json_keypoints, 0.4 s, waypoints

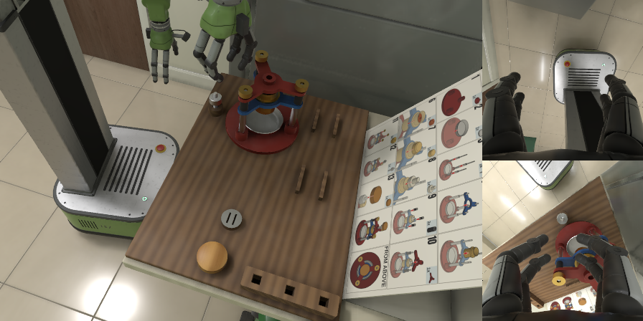R 460 -207 1033, 0 0 -100, 67 75 0, 42, tips 19 -29 146, 18 29 146, -18 29 146, -18 -29 146. L 208 161 696, 0 0 -100, 0 -100 0, 126, tips 18 74 147, 18 -74 147, -18 -74 147, -18 74 147. Base. Camera 536 -793 1526, -2 58 -81, 99 12 6
{"right": {"points": [459.9, -206.0, 1153.1, 438.9, -229.8, 1033.3, 480.5, -183.4, 1033.0], "thumb": [18.5, -29.1, 146.4], "index": [18.4, 29.2, 146.3], "middle": [-18.4, 29.0, 146.2], "ring": [-18.4, -28.5, 146.3]}, "left": {"points": [208.4, 161.1, 815.8, 208.2, 88.0, 695.8, 208.2, 234.1, 695.8], "thumb": [18.4, 74.0, 146.6], "index": [18.4, -74.1, 146.5], "middle": [-18.4, -74.0, 146.6], "ring": [-18.4, 74.1, 146.5]}, "base": [0.0, 0.0, 0.000]}

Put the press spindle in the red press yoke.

{"right": {"points": [453.4, -194.8, 1068.3, 439.8, -223.1, 948.3, 467.0, -166.4, 948.3], "thumb": [18.3, -28.7, 146.2], "index": [18.4, 30.1, 146.1], "middle": [-18.4, 29.1, 146.2], "ring": [-18.4, -28.4, 146.4]}, "left": {"points": [208.8, 160.6, 815.8, 208.6, 87.6, 695.8, 208.6, 233.7, 695.9]}}
